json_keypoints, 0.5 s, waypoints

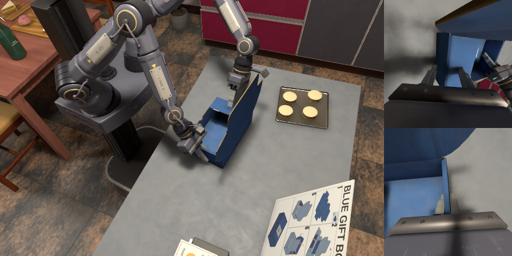R 535 -131 876, 55 -2 -84, -4 -100 0, 9. L 534 112 934, -1 -48 -88, -2 -87 48, 53. Base. Camera 830 -576 1759, -37 48 -79, 86 50 -10
{"right": {"points": [469.9, -128.2, 976.7, 535.9, -116.4, 876.1, 534.8, -145.6, 876.3]}, "left": {"points": [535.1, 170.1, 1038.5, 532.7, 79.9, 951.3, 534.4, 144.1, 915.7]}, "base": [0.0, 0.0, 0.000]}

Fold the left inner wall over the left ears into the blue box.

{"right": {"points": [469.1, -127.4, 969.1, 536.6, -115.8, 869.7, 535.8, -142.9, 869.7]}, "left": {"points": [527.4, 107.2, 1036.2, 532.9, 56.7, 922.0, 534.8, 125.7, 912.8]}, "base": [-0.1, -0.1, 0.000]}
